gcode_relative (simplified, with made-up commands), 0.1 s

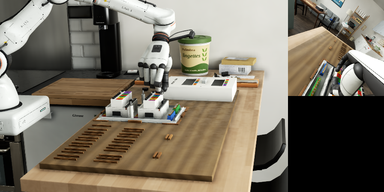R 674 110 103, 1 -1 -100, -7 -100 1, 10, tips 24 44 155, 25 88 157, 9 61 104, -14 58 92, -31 56 81. Base. Camera 1034 -1577 544, -24 94 -25, 97 24 -4

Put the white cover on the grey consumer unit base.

G91 G1 X-0.1 Y0.3 Z0.4 A0.0 B0.0 C0.0 S8.2
